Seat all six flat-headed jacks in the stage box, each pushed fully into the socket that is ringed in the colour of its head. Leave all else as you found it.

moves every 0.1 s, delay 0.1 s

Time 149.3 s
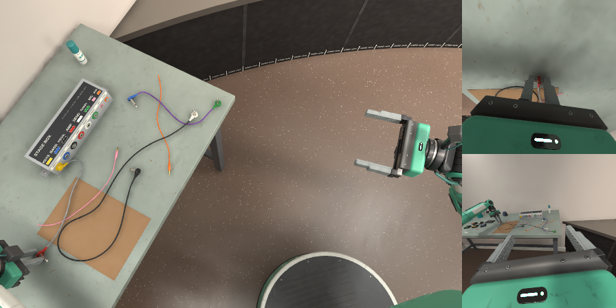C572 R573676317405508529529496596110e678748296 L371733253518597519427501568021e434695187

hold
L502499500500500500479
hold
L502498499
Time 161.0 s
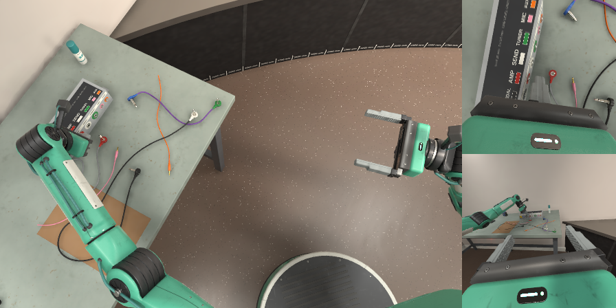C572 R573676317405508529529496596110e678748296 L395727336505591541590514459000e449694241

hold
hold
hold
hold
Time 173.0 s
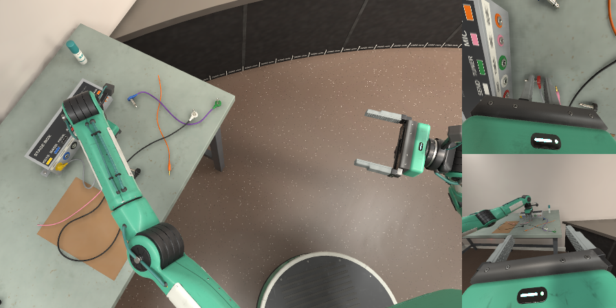C572 R573676317405508529529496596110e678748296 L408734339490599506584512447021e459691255

L501499499500500500479
hold
L502498499
hold
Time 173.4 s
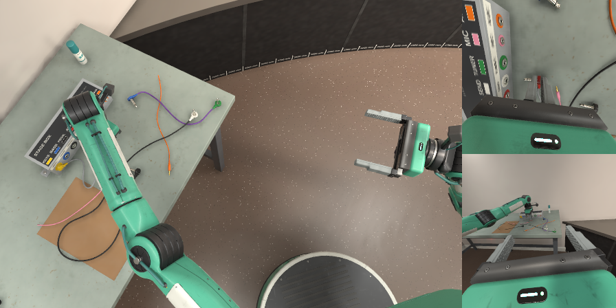C572 R573676317405508529529496596110e678748296 L408733339490599507584512447006e459691255

hold
hold
L501495498501500499500
L501491498503500498500
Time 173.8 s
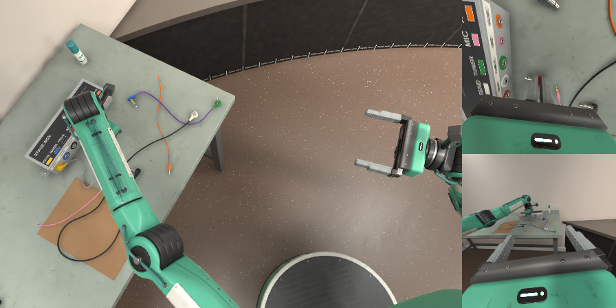C572 R573676317405508529529496596110e678748296 L408733339490599507584512447006e459691255

L500486496508499495500
L498483493513498492500e481508476
L494484488519497488500e474515463
L491489486523497485500
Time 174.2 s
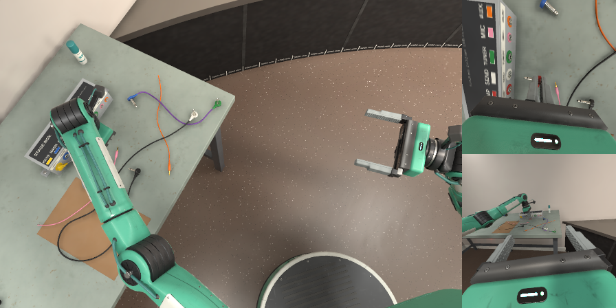C572 R573676317405508529529496596110e678748296 L408728338498598520586512451006e454693249

L487496487524497483500
L485501491523498484500
L487503496518498488500
L492503499512499492500
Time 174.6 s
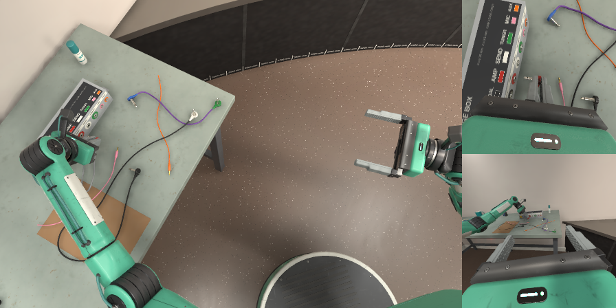C572 R573676317405508529529496596110e678748296 L402727333517584551590508457006e446702233

L497501500
hold
L501498499
hold
L501499499500499500508
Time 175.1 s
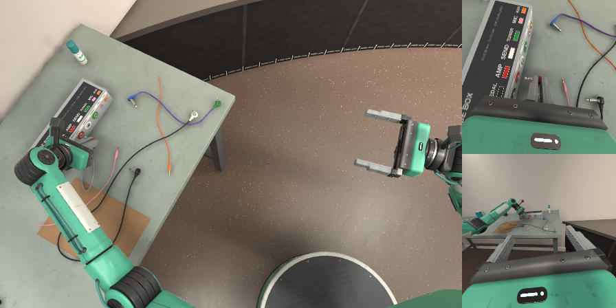C572 R573676317405508529529496596110e678748296 L400728334521580557591506458006e445705231

L500499499
L499499499501500501500
L498498500
L497498501
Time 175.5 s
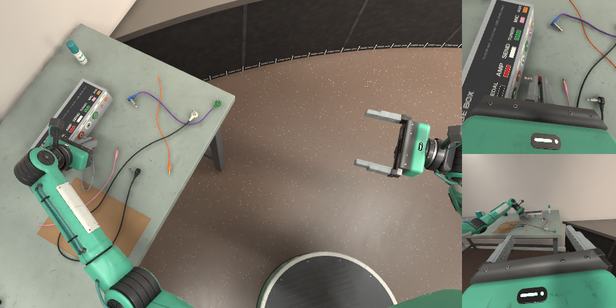C572 R573676317405508529529496596110e678748296 L400728333520579557591506459006e445705231

L497498501
L498499501
L498499501
L499498501
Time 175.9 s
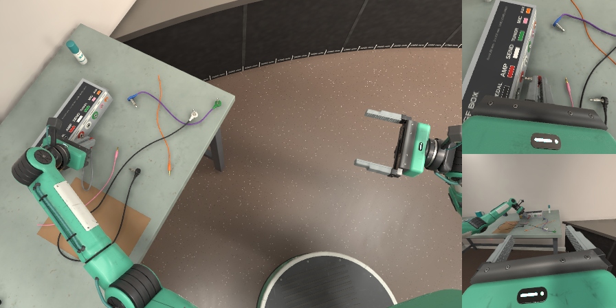C572 R573676317405508529529496596110e678748296 L398728334520579558591507459006e446703232

L499498500
L499497499
L498497499
L497498500
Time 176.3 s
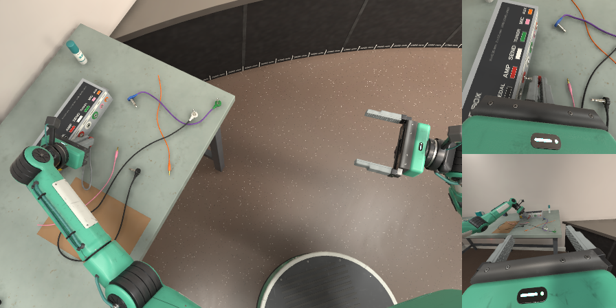C572 R573676317405508529529496596110e678748296 L397728335521579558591507458006e447701234

L497499501
L497499501
L496498501
L496498501
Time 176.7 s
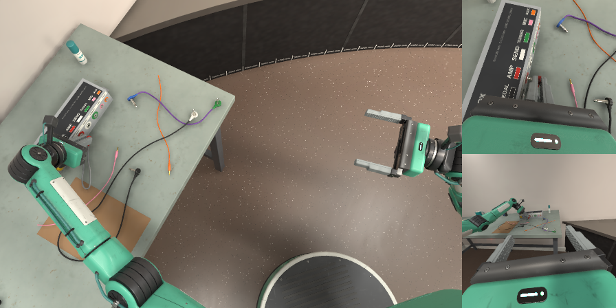C572 R573676317405508529529496596110e678748296 L396728335520579558591507458006e447700236

hold
L499499500500500501510
L501499499500500501506
L502499498
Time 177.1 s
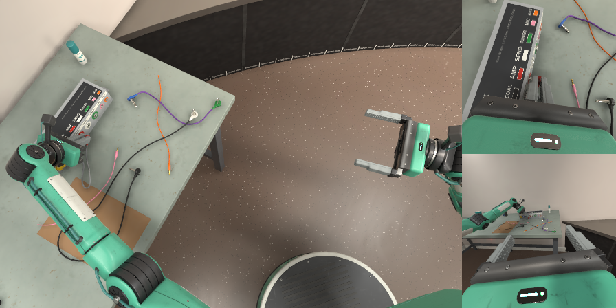C572 R573676317405508529529496596110e678748296 L394728336521579557591507458008e448697239

hold
hold
L502497499
hold
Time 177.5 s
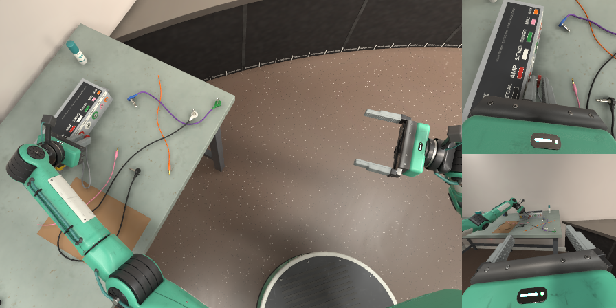C572 R573676317405508529529496596110e678748296 L394728336520579557591507458012e448698238

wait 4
L502498499
hold
hold
L502496497
L501494496
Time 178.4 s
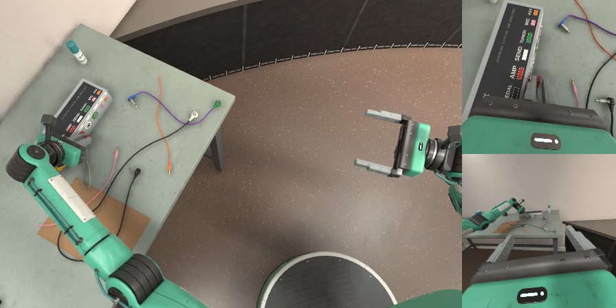C572 R573676317405508529529496596110e678748296 L394728336520579557591507458012e448698238

L501493494501499501500
L503494492502497503488
L508497491503495506500
L513500492504493508500
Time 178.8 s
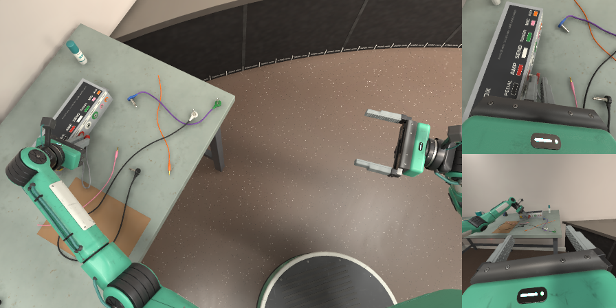C572 R573676317405508529529496596110e678748296 L395726333516579559592511461000e446701233

L512504498505493508500
L508507503505493508500e496515479
L505507505504494506500
L503505504503496505500
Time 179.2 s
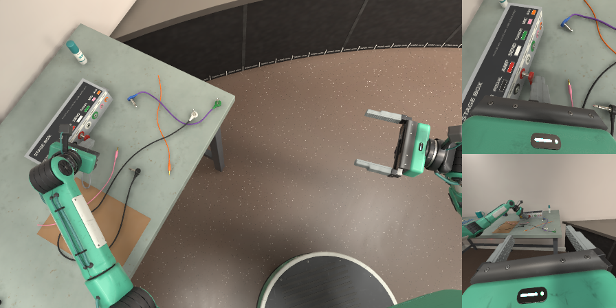C572 R573676317405508529529496596110e678748296 L399729333500576565593524472000e443711220

hold
hold
hold
hold
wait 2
